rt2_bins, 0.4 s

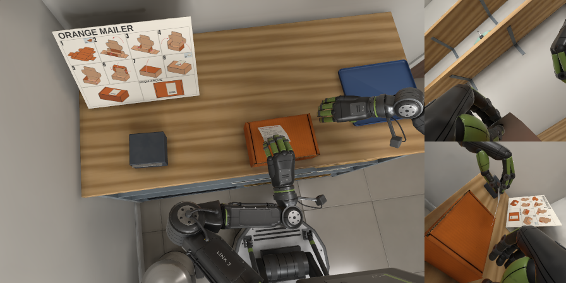R 555 -62 152, 24 16 -96, 1 99 17, 28, tips 15 26 125, 21 69 126, 4 68 125, -12 69 122, -27 71 110. L 489 120 183, 86 1 -50, -50 -1 -86, 0, tips 16 -44 122, 21 -55 125, 5 -55 125, -12 -52 121, -28 -53 109. Base. Camera 302 352 1026, 24 -4 -97, -11 -99 1

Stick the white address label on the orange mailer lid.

0 128 128 128 128 128 128 181 128 128 128 128 128 128 128 128 128 128 128 128 128 128 128 132 77 128 128 127 128 255 128 128 128 128 128 128 128 128 128 128 128 128 128 128 128 128 128 128
